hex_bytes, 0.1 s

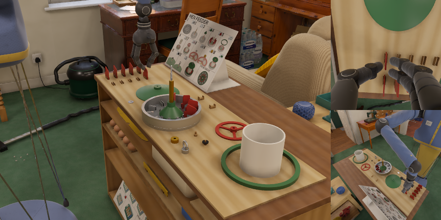R -101 625 1707, 0 100 0, -89 0 -45, 13, tips 0 -18 177, 15 17 179, -15 17 178. Base. Camera 706, 0 46 89, 100 1 0

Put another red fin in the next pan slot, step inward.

800800858800800800EA0800800800800800800800800800800800800
